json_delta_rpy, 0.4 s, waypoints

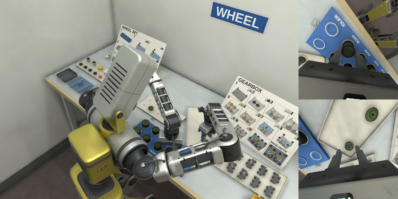R 490 -145 51, 0 0 -100, 100 5 0, 43. L 275 -98 65, 0 0 -100, -72 70 0, 39. Base. Camera -215 -588 1045, 44 59 -68, 80 -60 0

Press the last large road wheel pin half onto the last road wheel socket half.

{"right": {"position": {"x": 2.7, "y": -0.7, "z": -16.5}, "rotation": {"roll": 0.1, "pitch": -0.1, "yaw": 0.8}}, "left": {"position": {"x": 0.7, "y": -0.4, "z": -8.5}, "rotation": {"roll": 0.0, "pitch": -0.1, "yaw": -0.4}, "grip": 0.26}}
